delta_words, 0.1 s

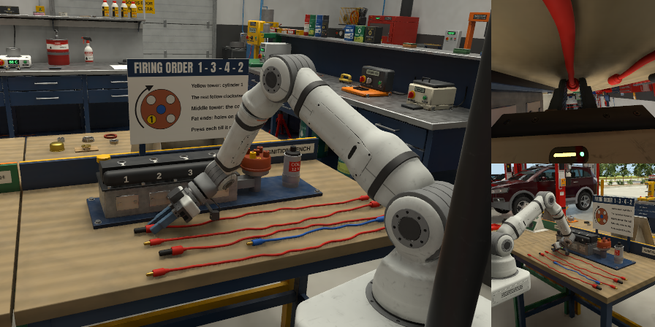R -219 543 1051, -75 57 -33, 39 -1 -92, 20. Base. Camera 559, 1 32 95, 100 -4 0

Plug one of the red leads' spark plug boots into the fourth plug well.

R right 1 up 8 tipaway 1 ccw 1 tipright 1 close 20
